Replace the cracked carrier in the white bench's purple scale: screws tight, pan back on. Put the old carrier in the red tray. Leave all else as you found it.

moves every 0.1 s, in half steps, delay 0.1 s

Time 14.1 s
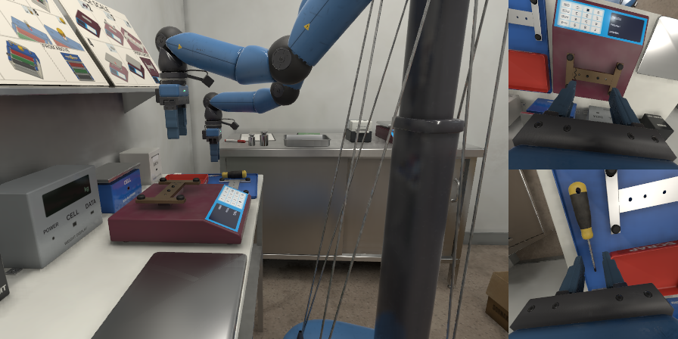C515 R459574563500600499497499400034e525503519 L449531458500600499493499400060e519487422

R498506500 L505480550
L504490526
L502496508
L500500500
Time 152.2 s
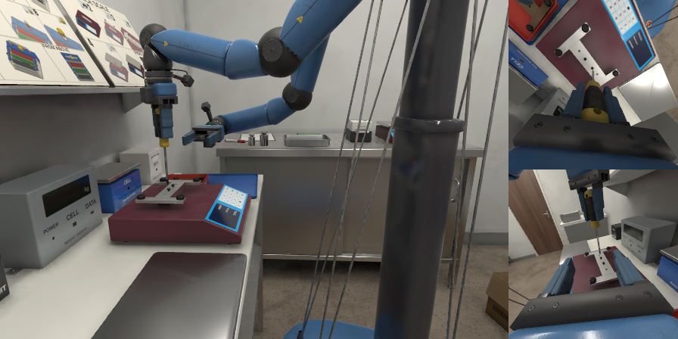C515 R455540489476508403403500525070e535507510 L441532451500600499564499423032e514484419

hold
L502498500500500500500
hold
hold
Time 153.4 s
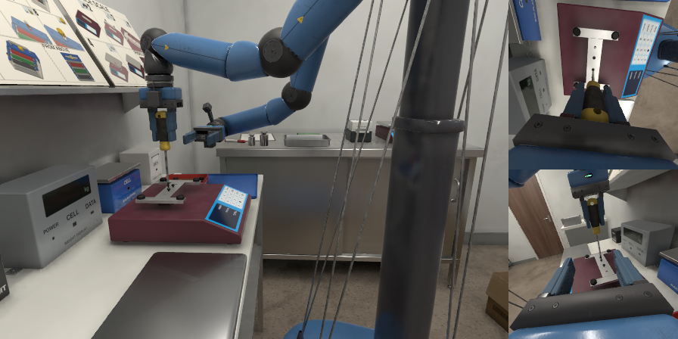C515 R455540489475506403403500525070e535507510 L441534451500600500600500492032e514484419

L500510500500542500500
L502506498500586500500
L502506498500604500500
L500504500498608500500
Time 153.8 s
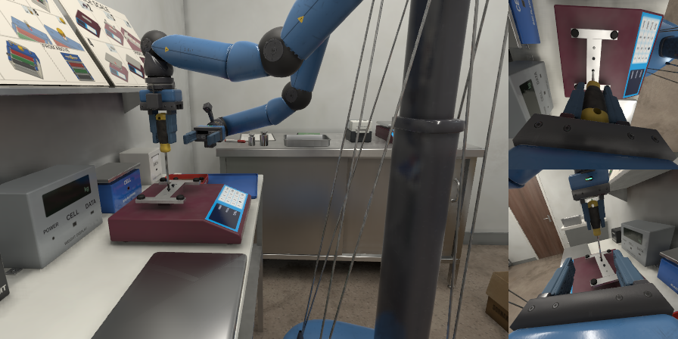C515 R455540489475505403403499525070e535507510 L441535451500600500595500469032e514484419

L500504500498610500500
L500504498500610500500
L500504498500610500500
L500504498500608500500
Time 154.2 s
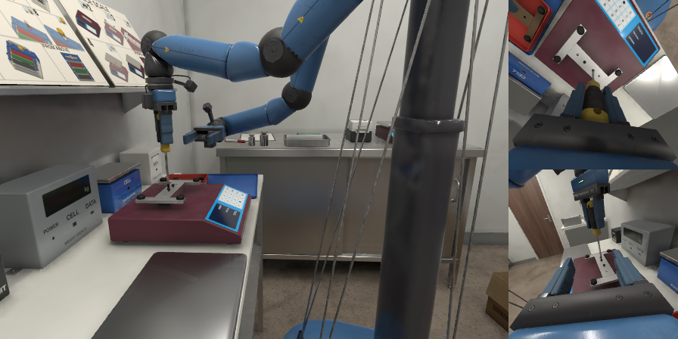C515 R455540489475505403403499525070e535507510 L442535451500600500542500409032e514484419

L500504500500608500500
L500504500500610500500
L500504500500610500500
L500504500500608500500
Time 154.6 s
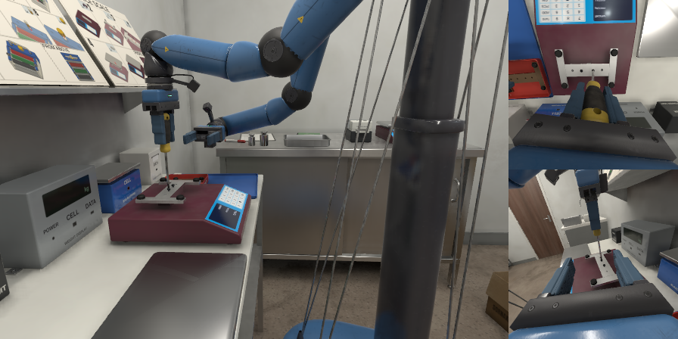C515 R455540489475506403403499525070e535507510 L442535451500600500462500407032e514484419

L500504500500608500500
L500504500500610500500
L500504500500610500500
L500504500500602500500
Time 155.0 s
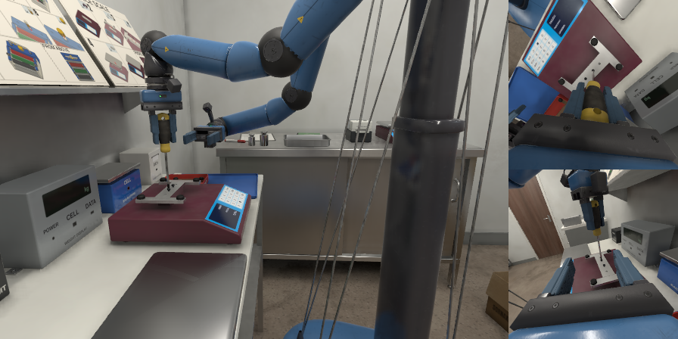C515 R455540489475506403403499525070e535507510 L441535451500600499407500464032e514484419

L500498500500564500500
L500490500502516500500
L500490500500454500500
L502494500500406500500
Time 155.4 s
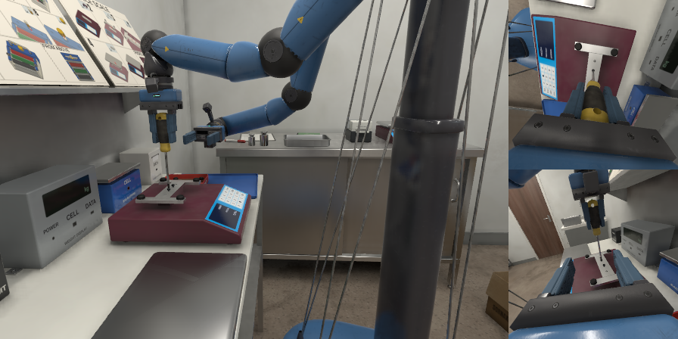C515 R455540489475506403403500525070e535507510 L441534451500600500400500505032e514484419

L502498502500388500500
L502498500500382500500
L500498500500382500500
L500500500500382500500
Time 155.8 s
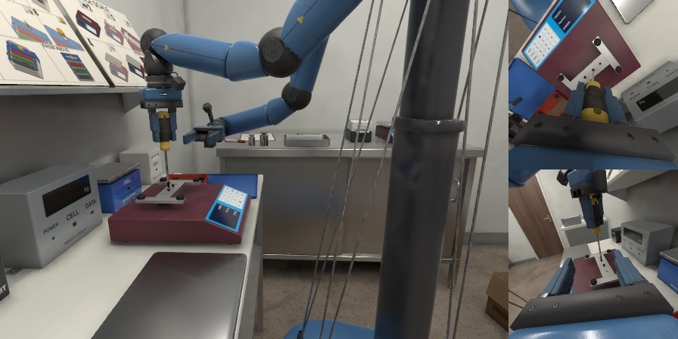C515 R455540489475506403403500525070e535507510 L442534451500600500423500436032e514484419

L500500500500382500500
L500498500500382500500
L500498500500382502500
L502498500500382502500
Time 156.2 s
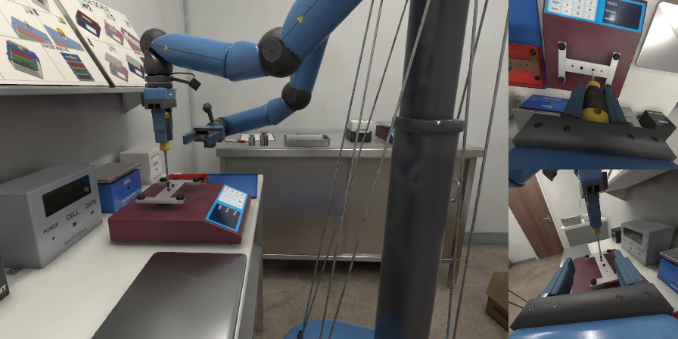C515 R455540489475506403403500525070e535507510 L441534451500600500503500400032e514484419

L502500502500382500500
L500500502500382500500
L500498500500382500500
L500500500500392500500
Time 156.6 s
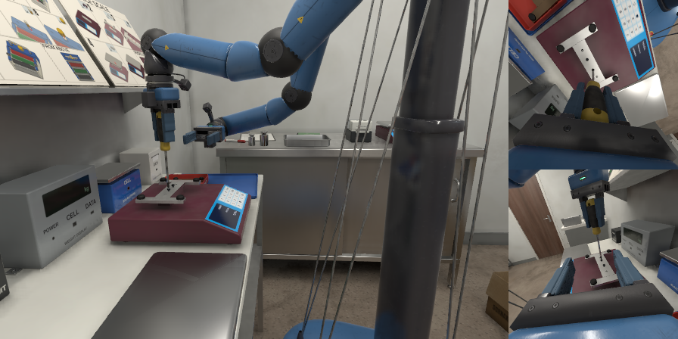C515 R455540489475506403403500525070e535507510 L441534451500600500580500440032e514484419

L500506500500432500500
L500512500500484500500
L500508500500546500500
L502504498500594500500
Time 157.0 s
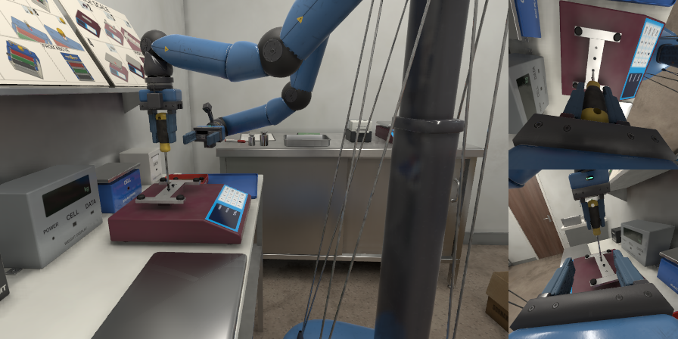C515 R455540489475506403403500525070e535507510 L441535451500600500599500486032e514484419

L502504498500616500500
L500504498500620500500
L500504498500620500500
L500504500500620500500
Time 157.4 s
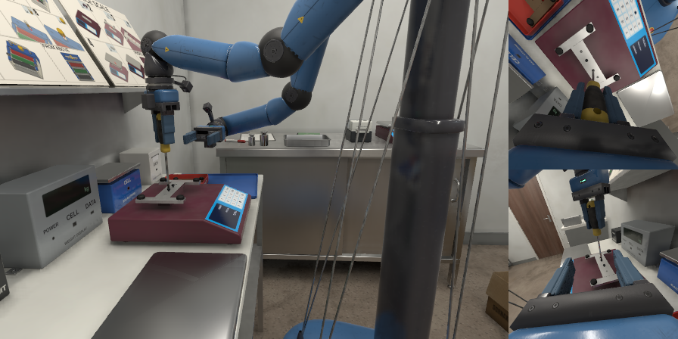C515 R455540489475506403403499525070e535507510 L442535451500600500560500420032e514484419

L500504500500620500500
L500504500500620500500
L500504500500620500500
L500504500500620500500
